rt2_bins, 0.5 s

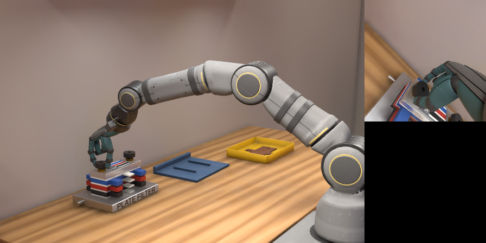R 680 95 912, 0 0 -100, 100 -2 0, 16, tips 11 20 104, 15 60 105, 5 38 53. Base. Camera -305 1116 1337, 57 -79 -22, -81 -58 0

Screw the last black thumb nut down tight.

0 128 128 127 128 128 90 252 129 128 128 128 128 128 128 128 128 128 128 128
